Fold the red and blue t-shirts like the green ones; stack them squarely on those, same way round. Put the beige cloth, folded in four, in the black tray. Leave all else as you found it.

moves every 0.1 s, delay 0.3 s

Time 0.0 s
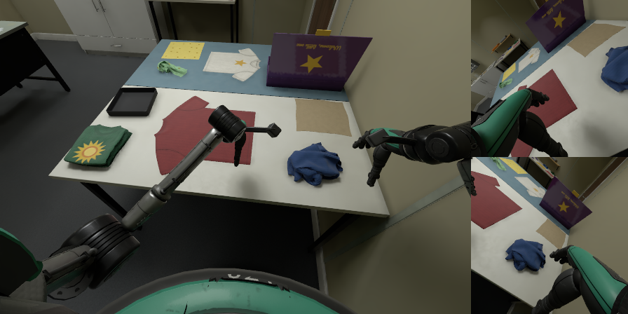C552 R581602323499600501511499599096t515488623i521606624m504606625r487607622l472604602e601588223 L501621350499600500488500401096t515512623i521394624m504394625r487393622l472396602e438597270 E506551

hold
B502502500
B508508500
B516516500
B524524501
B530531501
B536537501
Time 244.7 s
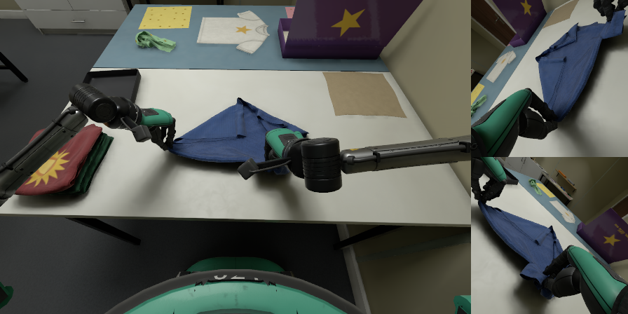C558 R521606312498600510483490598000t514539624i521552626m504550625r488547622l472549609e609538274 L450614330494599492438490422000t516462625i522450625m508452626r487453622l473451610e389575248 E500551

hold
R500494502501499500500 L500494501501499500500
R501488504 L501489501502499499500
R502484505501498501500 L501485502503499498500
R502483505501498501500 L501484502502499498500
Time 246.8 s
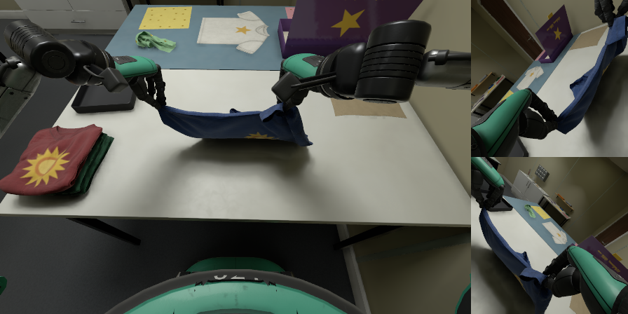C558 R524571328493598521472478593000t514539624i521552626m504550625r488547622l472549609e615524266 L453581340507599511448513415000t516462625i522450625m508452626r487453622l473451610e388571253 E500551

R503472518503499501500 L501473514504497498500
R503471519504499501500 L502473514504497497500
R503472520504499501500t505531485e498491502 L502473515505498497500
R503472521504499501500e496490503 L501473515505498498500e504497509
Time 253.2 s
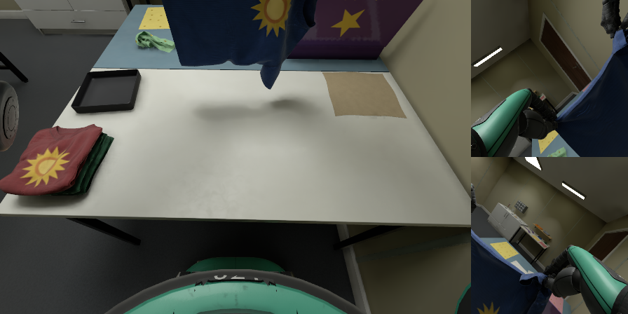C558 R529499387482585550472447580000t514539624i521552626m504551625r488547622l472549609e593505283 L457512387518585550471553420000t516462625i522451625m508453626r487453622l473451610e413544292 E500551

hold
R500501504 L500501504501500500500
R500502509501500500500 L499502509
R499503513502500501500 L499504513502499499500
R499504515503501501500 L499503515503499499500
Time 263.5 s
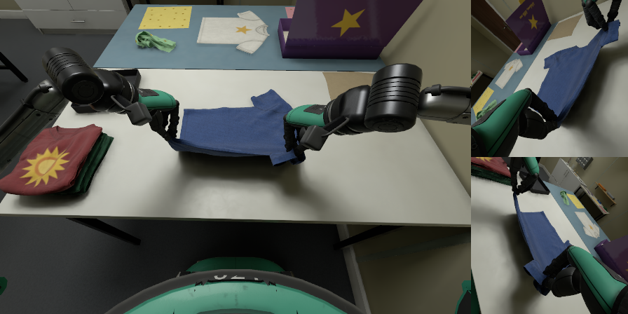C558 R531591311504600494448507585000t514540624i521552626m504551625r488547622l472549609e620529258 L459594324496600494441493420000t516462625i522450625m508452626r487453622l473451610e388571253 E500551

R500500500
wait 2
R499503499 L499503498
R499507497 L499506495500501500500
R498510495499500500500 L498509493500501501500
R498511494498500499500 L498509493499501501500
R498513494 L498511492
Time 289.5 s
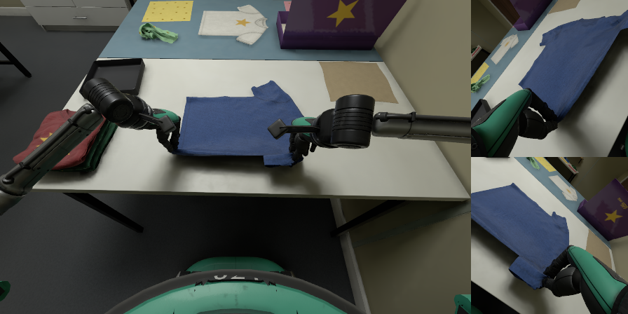C558 R536604317500599489495511599000t514538625i521551626m505550625r487547621l473548609e615536266 L455612328492598483459481411000t516462625i522450626m508452626r487453622l473451610e392577252 E500551

R500487515495499499500 L500494507498494500500
R500488514496499500500 L500494507498494500500
R500490514496499500500 L500494507498494501500
R501491513497500500500 L500496506498495501500
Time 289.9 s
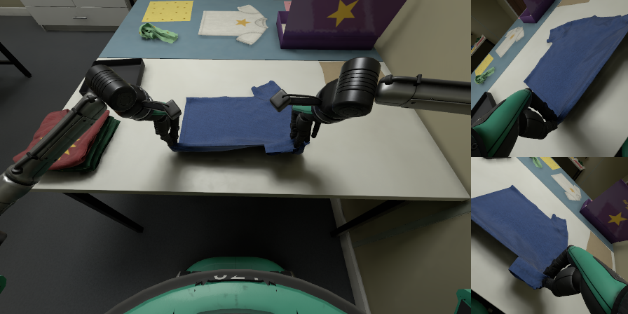C558 R536598323501598483493517598000t514538625i521551626m505550625r487547621l473548609e614533268 L455609330493598480468479408000t516462625i522450626m508452626r487453622l473451610e395577256 E500551

R501492513497500499500 L500497506498496501500
R500493511497500500500 L500497505498496501500
R499493509497500500500 L500497504499497500500
R500496505 L499498502500498500500
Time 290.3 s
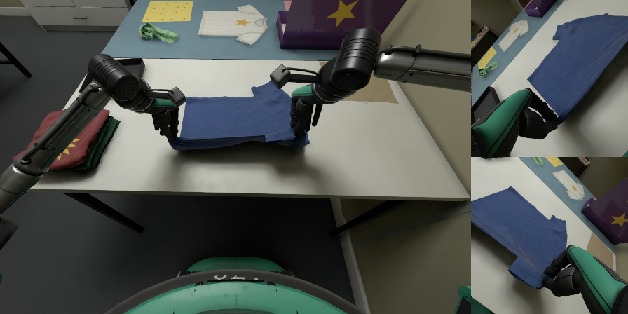C558 R536593329502597477492523597000t514538625i521551626m505550625r487547621l473548609e611531272 L455607333494597476476475406000t516462625i522450626m508452626r487453622l473451610e398577260 E500551

L500499501500499500500
hold
hold
hold
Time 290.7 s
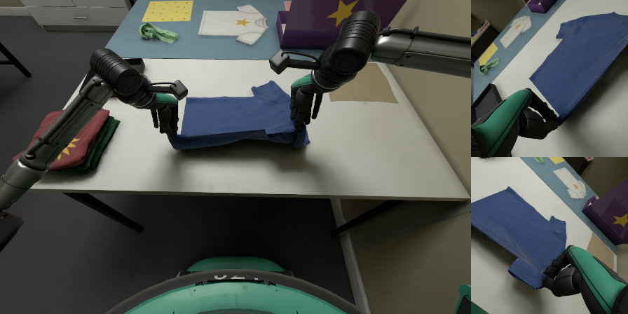C558 R536592331502597474492526596000t514538625i521551626m505550625r487547621l473548609e610531274 L455606334495597475479474406000t516462625i522450626m508452626r487453622l473451610e399577262 E500551

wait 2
R500501504499500500500 L500501501499499500500
R501502508498500500500 L500501502498498500500
R501504512497500500500e494497507 L500502503497498500500
R501505513497500500500 L500502504497497501500
R501505514496501499500 L500503504496497501500
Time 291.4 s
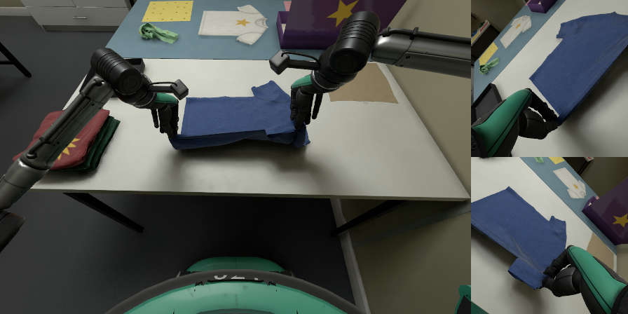C558 R536592332502597474492526596000t514538625i521551626m505550625r487547621l473548609e609531274 L455606335495597474480474406000t516462625i522450626m508452626r487453622l473451610e400577262 E500551

R501506514496501499500 L500503504496497501500
R501507515496501500500 L500504504496496500500
R501508516496501500500 L500504505496496501500
R501509517495501500500 L500505505496496501500
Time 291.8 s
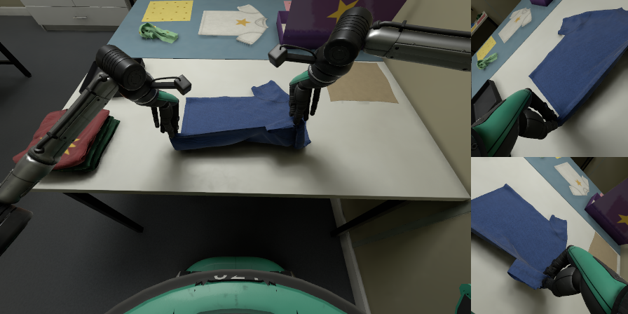C558 R536594337502595469493531595000t514538625i521551626m505550625r487547621l473548609e606530277 L455607336495595470484470406000t516462625i522450626m508452626r487453622l473451610e402577264 E500551

R501510517495501499500 L500505505495496501500
R501511516495502499500 L500505506495495500500
R500511515495502500500 L500506506495495500500
R500513515495501500500 L500507505495496501500
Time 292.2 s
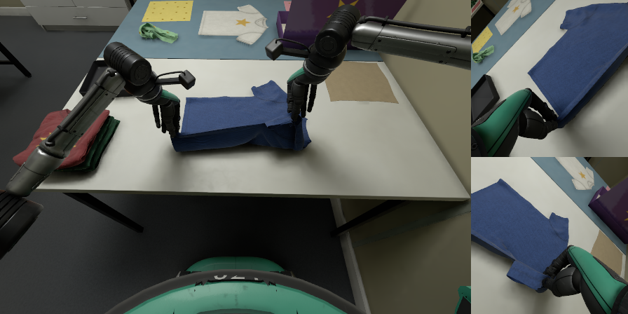C558 R537597344502592462494538592000t514538625i521551626m505550625r487547621l473548609e600532283 L455609338496593463490463408000t516462625i522450626m508452626r487453622l473451610e405577268 E500551

R500514515495501500500 L500506505495496501500
R500514514496501500500 L500507505495496500500
R500514513496502500500 L499507505495496500500
R500515512496501500500 L499507505495496500500
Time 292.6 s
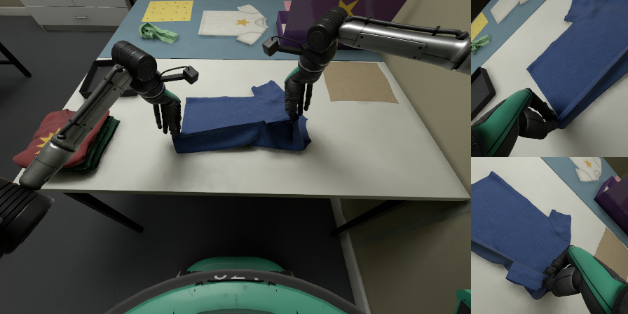C558 R537602349501590456496544590000t514538625i521551626m505550625r487547621l473548609e595534287 L455611339498590457495457410000t516462625i522450626m508452626r487453622l473451610e408577270 E500551

R500515511496501499500 L500507505496496500500
R501515510496501499500 L500508504496496500500
R501514509496501500500 L500507504496497500500
R501513508497501500500 L499506504496497500500
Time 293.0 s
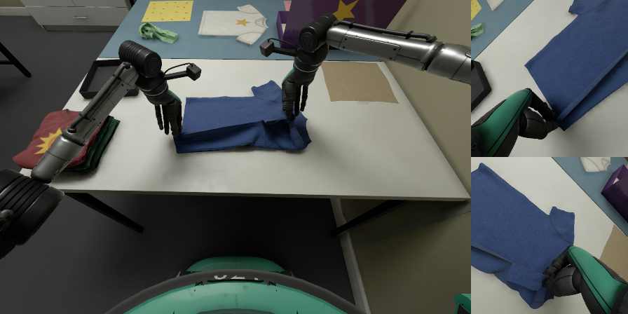C558 R537608355501586449498551586000t514538625i521551626m505550625r487547621l473548609e587539291 L455614342501586450501450414000t516462625i522450626m508452626r487453622l473451610e412577274 E500551

R500512507497501500500 L500505503497497500500
R500510506498501500500 L500505502497497500500
R500509504498501500500 L500504502498498500500
R500506503
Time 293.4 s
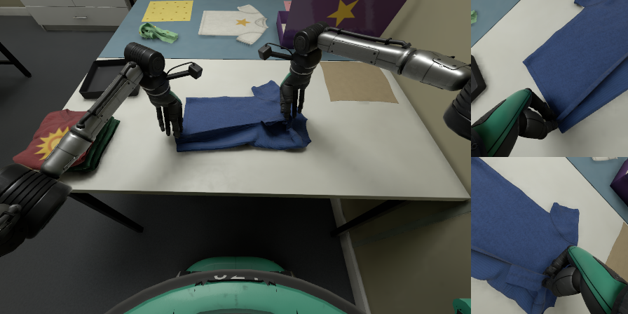C558 R537614359500583445499555583000t514538625i521551626m505550625r487547621l473548609e580542294 L455617343503583445505445417000t516462625i522450626m508452626r487453622l473451610e415576276 E500551

L500500501
L500500500500500500500
R500499499
hold
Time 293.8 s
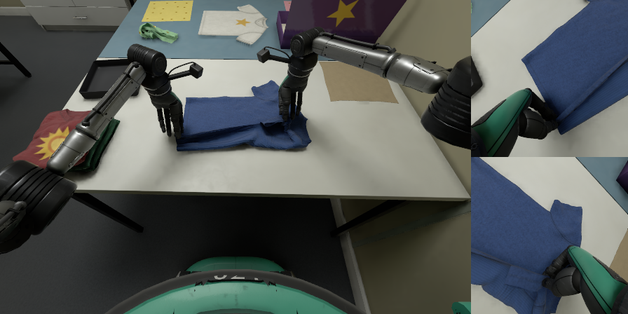C558 R537617360499582442500558582000t514538625i521551626m505550625r487547621l473548609e577544295 L455618344505582443507443418000t516462625i522450626m508452626r487453622l473451610e416576276 E500551

hold
hold
R500501500499500500500 L500501499499500500500
R501502499 L499502498
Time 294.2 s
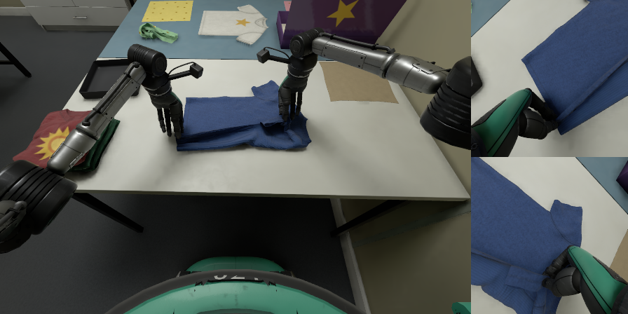C558 R537617360499582443500557582000t514538625i521551626m505550625r487547621l473548609e577544295 L455619344505582443507443418000t516462625i522450626m508452626r487453622l473451610e416576276 E500551

R500504498498500500500 L500503497498500500500
R500505497498500500500 L500504496498500500500
R500505497498500500500 L500504496497500500500
R501505497498500500500 L499504496
R500504497498500500500 L500503497498500500500
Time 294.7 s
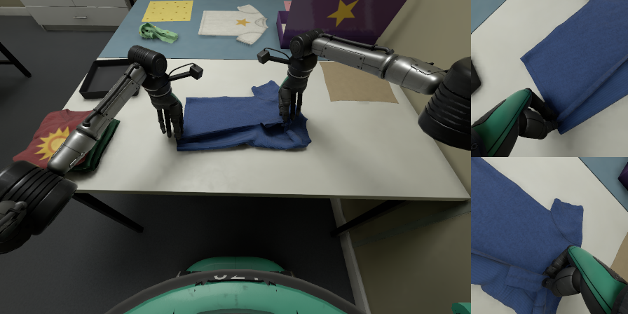C558 R537618360500581442500558581000t514538625i521551626m505550625r487547621l473548609e576544295 L455619343505581442507442419000t516462625i522450626m508452626r487453622l473451610e416576276 E500551

R500503498498500500500 L500503498
R501502499 L500502499
hold
R500500499
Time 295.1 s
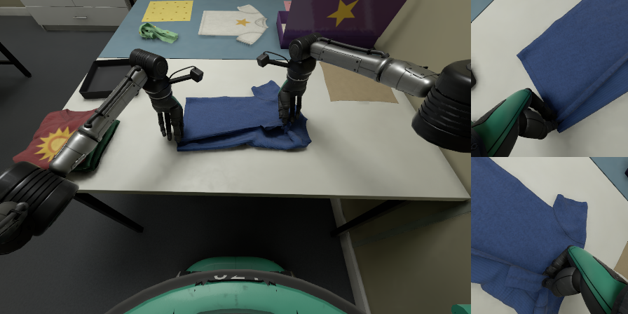C558 R537620358499579439500561579000t514538625i521551626m505550625r487547621l473548609e574546295 L455621342505579439507439421000t516462625i522450626m508452626r487453622l473451610e416577276 E500551

Re499496501
R500499500
hold
hold
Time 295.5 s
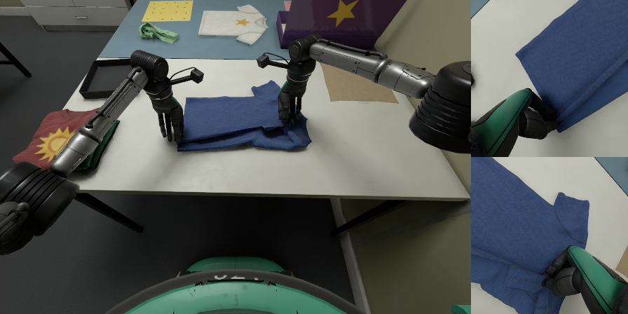C558 R537621358499579438500562579000t514538625i521551626m505550625r487547621l473548609e574546295 L455622341505579439507439421000t516462625i522450626m508452626r487453622l473451610e416577276 E500551

hold
hold
hold
hold
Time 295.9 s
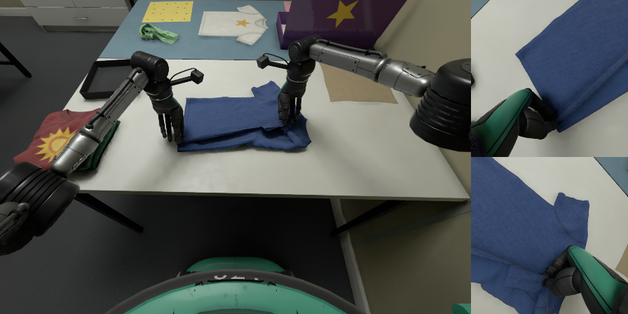C558 R537621358499579438500562579000t514538625i521551626m505550625r487547621l473548609e574545295 L455622342505579439507439421000t516462625i522450626m508452626r487453622l473451610e416577276 E500551

hold
R499500502501500500500t505533485i499483492m500493496r500501500l499502500 L501500502501500500500t503468485i497518492m497509495r500499500l499499500
R498500505503500500500t503518492i500494497m499502499r499508501l498508501 L502500505503500500500t501483492i498506497m497499497r500492501l500495500
R496500507505500500500t501496499i501510501m499510500r499516501l497517501 L502499507504501500500t500504498i499489500m498485499r499484501l498484501
R496499508505500500500t501485500i501512499m500515501r500519501l500518501 L502499508505501500500t500515500i500482500m500482501r500483500l499482500
R496499509506500500500t501482500i500517499m500514500r501512500l501512500 L502499509506501500500t500517501i500480499m500479501r501489499l500484500
R495499510506500500500m500511500r501508499l501507499 L503499509506500500500t500513501i500486499m500488500r501492499
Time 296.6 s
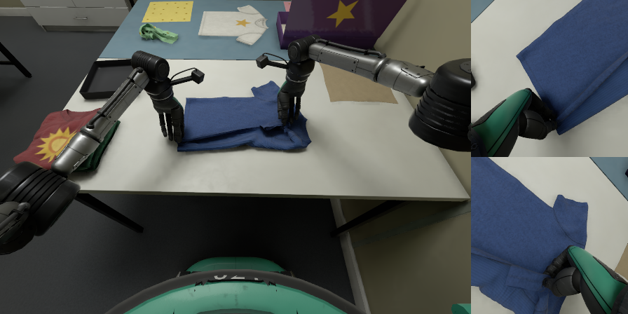C558 R537621360499580440500560580000t514539624i521553626m504553625r487551622l471553610e574545295 L455622343505581441507441420000t515462625i521449626m504452625r487448622l472448610e417577276 E500551

R495499510507500500500t500496500i500507500r500505499l501505499 L502499509506500501500t500504500i500495500m500495500r500494500l501495499
R495499510507500500500i500501500 L502499510507501501500i500501500
R495499510508500500500r500502500 L501499510508501500500i500501500r500498500
R495499510508500500500 L501499509508501500500i500501500
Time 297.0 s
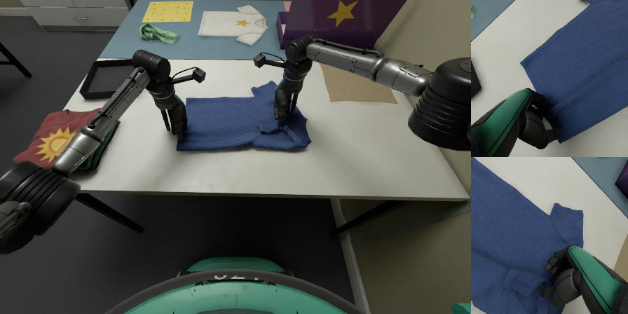C558 R535621364499585447500553585031t515523624i521570625m504569625r487568622l471569610e573545295 L456622347504585447506447416032t515477625i521429625m504430625r488433621l472429610e417577277 E500551

R495499510508500500500 L501499509508501500500
R495500511508500500500 L502499509508501501500
R495500511509500500500 L502499509509501500500
R495500510509500500500 L501499508509501500500
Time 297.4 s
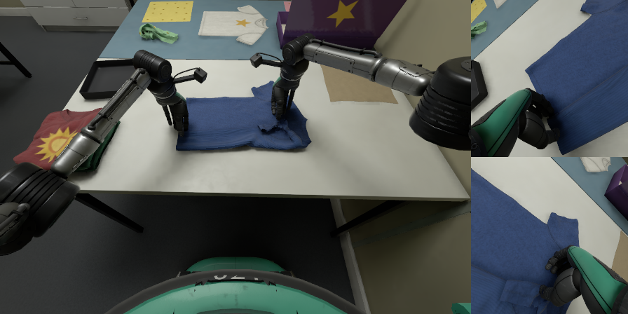C558 R533621369500590457500543590032t515524624i521570625m504570625r487571621l472572609e573545295 L457622351503590456505456410032t515477625i521430625m504430626r488430622l472428609e416577276 E500551

R496499510509500500500 L500500508509501500500
R497499510509500500500 L500499508509501501500
R498498509509499500500 L500499508508501501500
R499497508508499500500 L500498508508501500500
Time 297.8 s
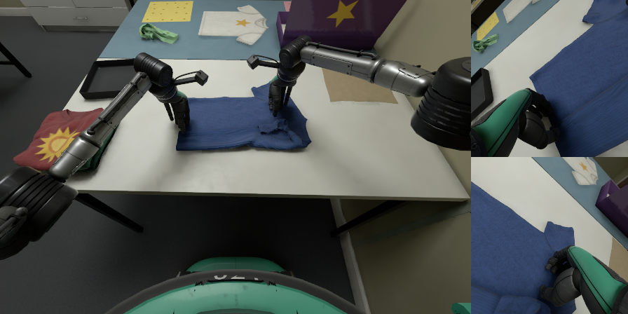C558 R531621373500595468501532595032t515524624i521570625m504570625r487571621l472572609e574545295 L457622355502594467503467406032t515477625i521430625m504430626r488430622l472428609e415578275 E500551

R500495508508499500500 L501494508508501500500
R500492508508499500500e506493500 L500491507508501500500
R500488507508498500500 L500488507508501500500
R500486506507498500500 L500486506508501500500
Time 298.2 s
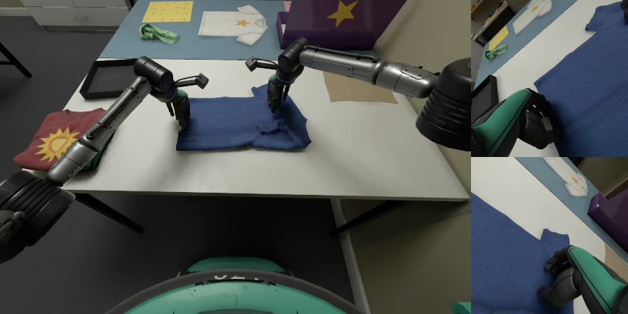C558 R530620378500598480500520598032t515524624i521570625m504570625r487571621l472572609e576544295 L457621360501598480502480402032t515477625i521430625m504430626r488430622l472428609e414579273 E500551

R500486506506499500500 L499484506507501500500
R500485505506499501500 L500484505506501500500
R500486505506499501500 L500485505506500500500
R500487504505499500500 L500485504505500500500
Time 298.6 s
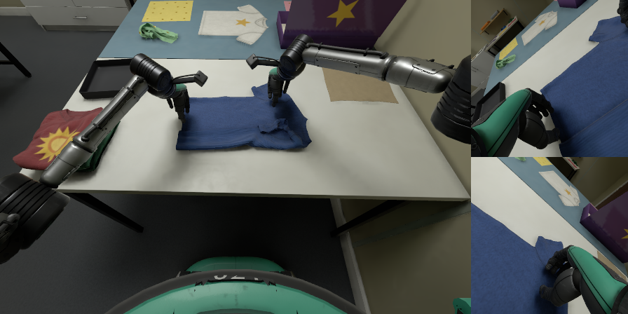C558 R530616381501599489497511599032t515524624i521570625m504570625r487571621l472572609e578541294 L457616362500599489501489401032t515477625i521430625m504430626r488430622l472428609e412579272 E500551

R500488503504499500500 L500487503504501500500
R500489503504499500500 L500488503504501500500
R501493502 L500493502
hold
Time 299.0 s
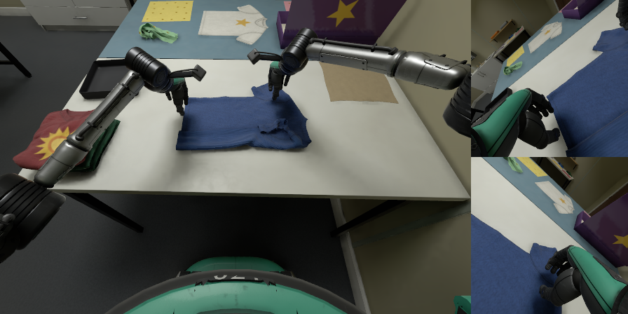C558 R530610383500600497496503600032t515524624i521570625m504570625r487571621l472572609e581540294 L457610365500600497500497400032t515477625i521430625m504430626r488430622l472428609e411578272 E500551

hold
hold
R499499495501500500500
R499498490502499500500
R499498485503499500500
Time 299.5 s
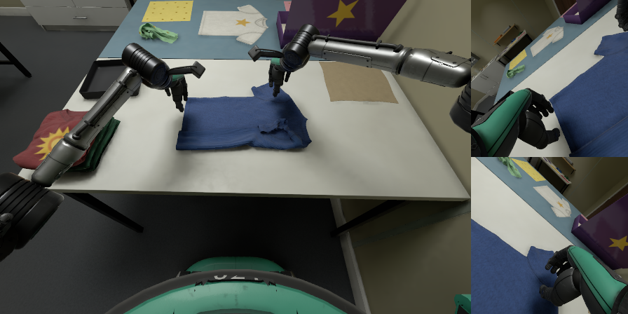C558 R530608384500600500495500600032t515524624i521570625m504570625r487571621l472572609e582538293 L457608365500600500499500400032t515477625i521430625m504430626r488430622l472428609e410578272 E500551

R500498483504499500500
R499498482504499501500e516495492
R499498481504499501500
R499498480504499500500
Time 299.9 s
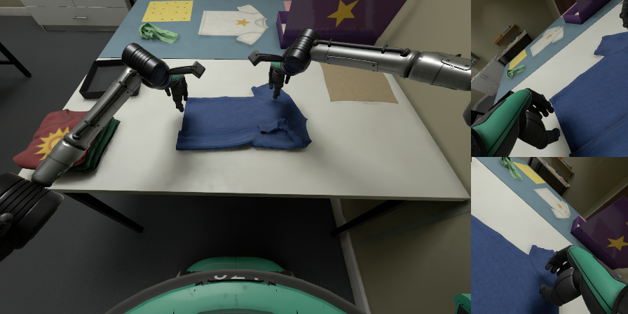C558 R530607379500600504494496600032t515524624i521570625m504570625r487571621l472572609e587538291 L457608365500600500499500400032t515477625i521430625m504430626r488430622l472428609e411578272 E500551

R499499478505499500500
R499499477505499501500
R499499477505499501500
R500500477505499500500
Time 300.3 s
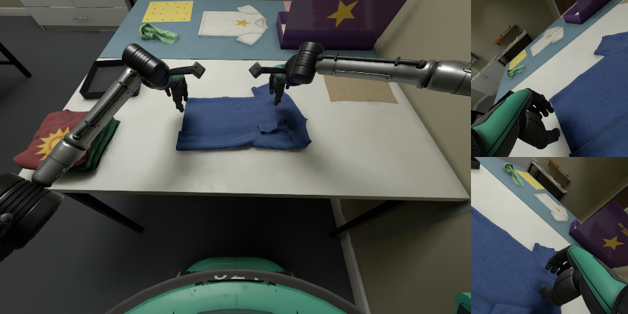C558 R529607372500600509493491599032t515524624i521570625m504570625r487571621l472572609e592537288 L457608365500600500499500400032t515477625i521430625m504430626r488430622l472428609e411578272 E500551

R500501477505499500500
R500504476504500500500e512503490
R500508475504500500500e510504491
R499511476504500501500e509506491
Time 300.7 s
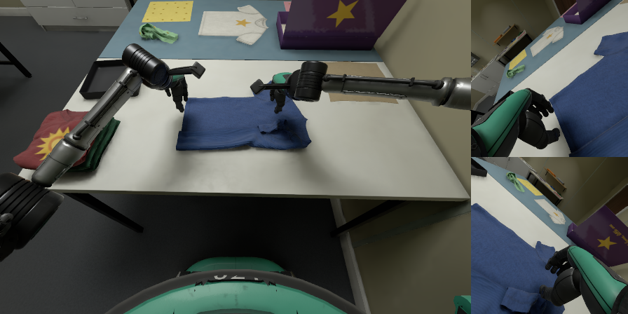C558 R529607363499599517492483598032t515524624i521570625m504570625r487571621l472572609e599538284 L457608365500600500499500400032t515477625i521430625m504430626r488430622l472428609e411578272 E500551

R500513479503500501500
R500514485503500500500
R500515490503500500500
R500514495
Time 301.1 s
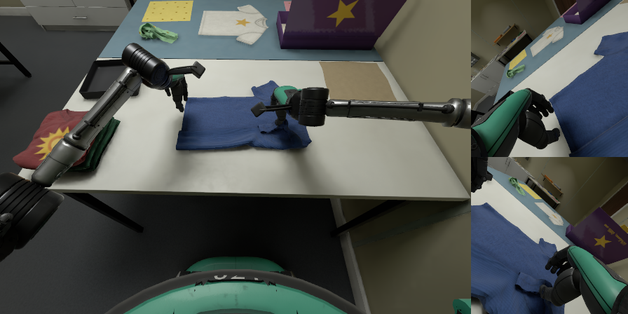C558 R529610354498597523492477597032t515524624i521570625m504570625r487571621l472572609e603540280 L457608365500600500499500400032t515477625i521430625m504430626r488430622l472428609e411578272 E500551

R500514498
R500514500
R500512500
R500507504
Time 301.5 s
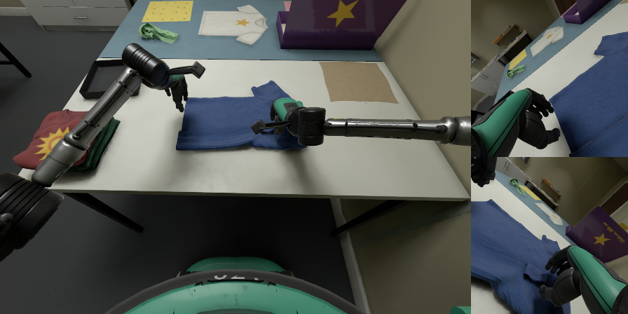C558 R529616350498597526492474596032t515524624i521570625m504570625r487571621l472572609e604544278 L457608365500600500499500400032t515477625i521430625m504430626r488430622l472428609e411578272 E500551

R500502507
R500500510
R500499511
R499499513
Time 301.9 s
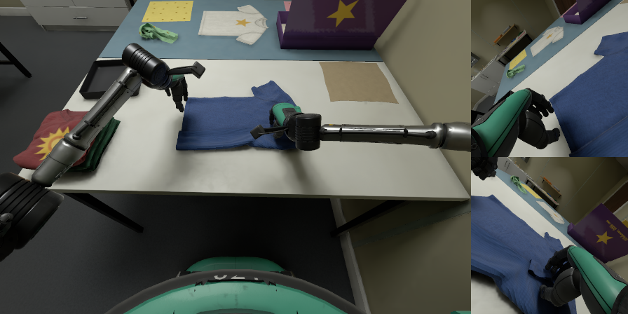C558 R529620351498597526492474596032t515524624i521570625m504570625r487571621l472572609e603547278 L457608365500600500499500400032t515477625i521430625m504430626r488430622l472428609e411578272 E500551

R499499514e493497507
R500500515
R500500516
R500500517
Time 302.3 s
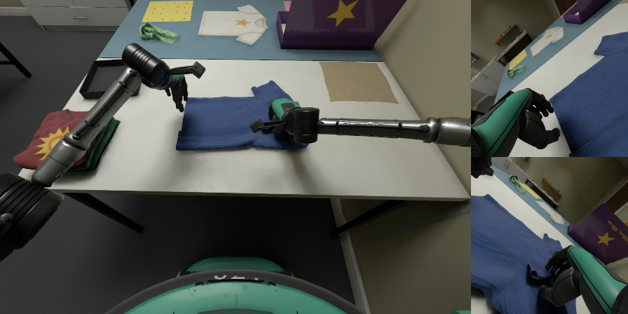C558 R529620357498597526492474596032t515524624i521570625m504570625r487571621l472572609e600546280 L457608365500600500499500400032t515477625i521430625m504430626r488430622l472428609e411578272 E500551

R500499518499500500500
R500499519
R501499520499501500500
R500500520498501500500
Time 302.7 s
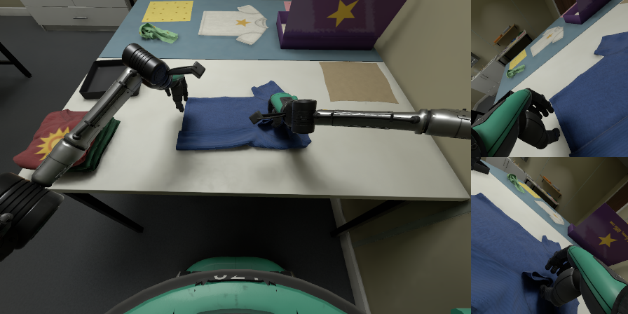C558 R529620363498597525492474596032t515524624i521570625m504570625r487571621l472572609e598546282 L457608365500600500499500400032t515477625i521430625m504430626r488430622l472428609e411578272 E500551

R500499521e487495510
R500499520498500499500
R501499518
R501500517498501500500
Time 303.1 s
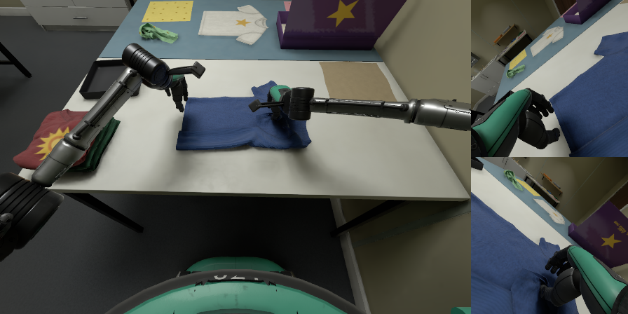C558 R529620371498597523493477597032t515524624i521570625m504570625r487571621l472572609e594546285 L457608365500600500499500400032t515477625i521430625m504430626r488430622l472428609e411578272 E500551

R501499515497502500500
R502496514496503500500
R502493513495503500500
R503490512495502500500
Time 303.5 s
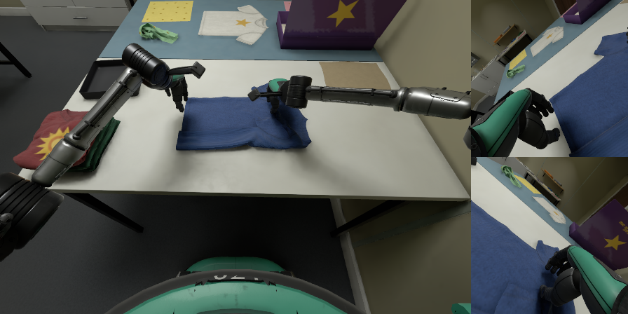C558 R529620378498598520494480598032t515524624i521570625m504570625r487571621l472572609e589545289 L457608365500600500499500400032t515477625i521430625m504430626r488430622l472428609e411578272 E500551

R503488510495502499500
R503488508496502499500
R503488507496502500500
R503488507497502500500
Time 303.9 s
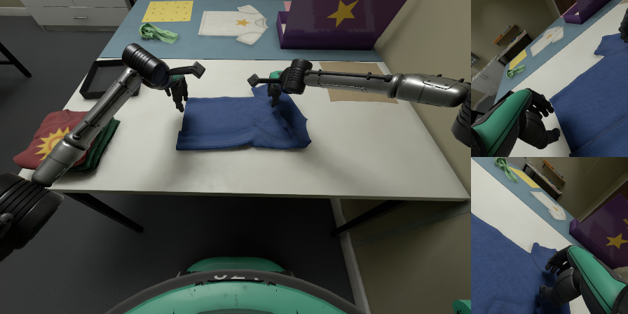C558 R530617383499599512497488599032t515524624i521570625m504570625r487571621l472572609e584542292 L457608365500600500499500400032t515477625i521430625m504430626r488430622l472428609e411578272 E500551

R503490505497502500500e495492503
R501494503
hold
hold
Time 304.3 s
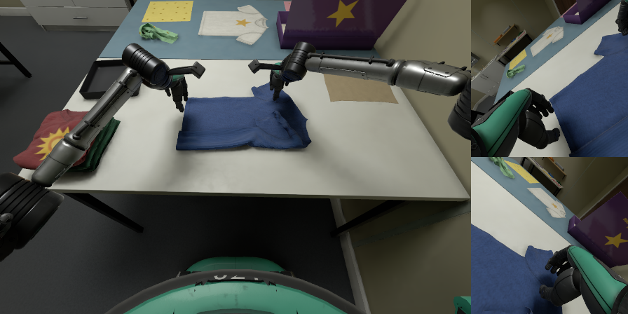C558 R531613386500600508500492600032t515524624i521570625m504570625r487571621l472572609e582540293 L457608365500600500499500400032t515477625i521430625m504430626r488430622l472428609e411578272 E500551

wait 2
B504500500
B512500500
B521500500
B528500500
